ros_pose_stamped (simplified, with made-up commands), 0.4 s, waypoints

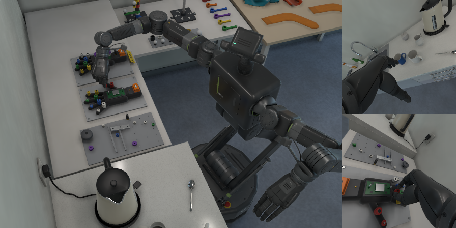R 482 -447 960, 3 5 -100, 65 76 6, 1, tips 15 36 124, 16 60 125, 7 45 63, -10 43 56, -22 42 51. L 352 503 1200, 0 0 -100, -100 0 0, 96, tips 15 12 123, 21 -106 124, 4 -106 125, -13 -107 122, -28 -104 102. Base. Camera 914 705 2250, -37 -50 -78, -83 55 4
right_pose: {position: {x: 0.4821, y: -0.4471, z: 0.9600}, orientation: {x: 0.345, y: 0.938, z: 0.029, w: 0.008}}
right_gripper: {position: 0.0013}
right_thumb: {thumb_x: 0.0153, thumb_y: 0.0360, thumb_z: 0.1237}
right_index: {index_x: 0.0157, index_y: 0.0597, index_z: 0.1246}
right_middle: {middle_x: 0.0069, middle_y: 0.0449, middle_z: 0.0631}
right_ring: {ring_x: -0.0102, ring_y: 0.0433, ring_z: 0.0556}
right_little: {little_x: -0.0221, little_y: 0.0416, little_z: 0.0511}
left_pose: {position: {x: 0.3516, y: 0.5026, z: 1.1999}, orientation: {x: 0.707, y: -0.707, z: 0.001, w: 0.001}}
left_gripper: {position: 0.0960}
left_thumb: {thumb_x: 0.0150, thumb_y: 0.0120, thumb_z: 0.1231}
left_index: {index_x: 0.0211, index_y: -0.1056, index_z: 0.1242}
left_middle: {middle_x: 0.0040, middle_y: -0.1062, middle_z: 0.1253}
left_ring: {ring_x: -0.0126, ring_y: -0.1069, ring_z: 0.1215}
left_little: {little_x: -0.0282, little_y: -0.1044, little_z: 0.1022}
base: {forward: 0.0000, left: 0.0000, turn_left: 0.000}

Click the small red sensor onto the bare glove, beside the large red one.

right_pose: {position: {x: 0.4510, y: -0.5176, z: 0.9314}, orientation: {x: 0.388, y: 0.921, z: 0.025, w: 0.006}}
right_gripper: {position: 0.0009}
right_thumb: {thumb_x: 0.0161, thumb_y: 0.0456, thumb_z: 0.1205}
right_index: {index_x: 0.0167, index_y: 0.0503, index_z: 0.1213}
right_middle: {middle_x: 0.0069, middle_y: 0.0449, middle_z: 0.0630}
right_ring: {ring_x: -0.0103, ring_y: 0.0435, ring_z: 0.0553}
right_little: {little_x: -0.0213, little_y: 0.0406, little_z: 0.0519}
left_pose: {position: {x: 0.3510, y: 0.5023, z: 1.2003}, orientation: {x: 0.707, y: -0.707, z: 0.000, w: 0.001}}
base: {forward: 0.0000, left: -0.0004, turn_left: 0.000}
